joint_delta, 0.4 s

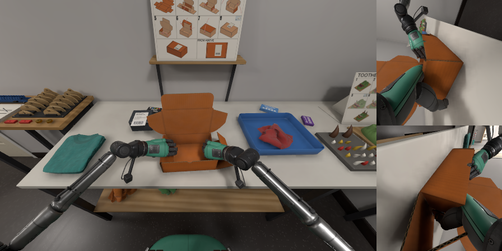R joints 9 35 -28 114 36 -42 -73, 495 -113 24, 77 -10 -63, 5 99 -10, 0, tips 14 42 122, 19 54 123, 4 54 124, -12 53 122, -28 55 109. L joints 13 39 -26 110 64 -48 -81, 480 109 26, 61 -10 -79, 6 100 -7, 62, tips 15 -12 124, 21 -94 126, 4 -85 126, -12 -82 122, -27 -80 110. Torso joints 275. Base. Head 0 38. Camera 123 0 535, 73 0 -69, 0 -100 0

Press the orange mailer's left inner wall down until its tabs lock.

R499499497486502514492500t504527486i500489495m501491496r501496499l500500500 L483499504501475521509489t500485500i500499500m500496500r500506499l500515499 B500500500 E500499
